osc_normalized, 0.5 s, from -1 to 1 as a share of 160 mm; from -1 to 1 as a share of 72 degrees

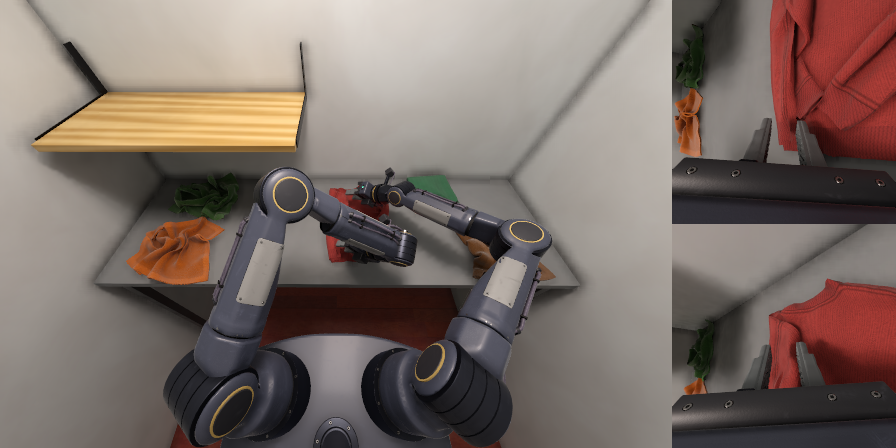R 668 -64 856, 54 63 -55, 10 -71 -70, 29. L 436 -27 852, 45 60 -66, -9 -71 -70, 28. Base. Head 0 52. Camera 48 -2 1470, 61 0 -79, 0 -100 0

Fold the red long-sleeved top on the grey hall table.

[-0.081, -0.166, 0.025, -0.048, 0.015, 0.007, 0.48, 0.032, 0.073, 0.049, -0.055, -0.005, -0.007, 0.43, 0.000, 0.000, 0.000, 0.000, 0.000]
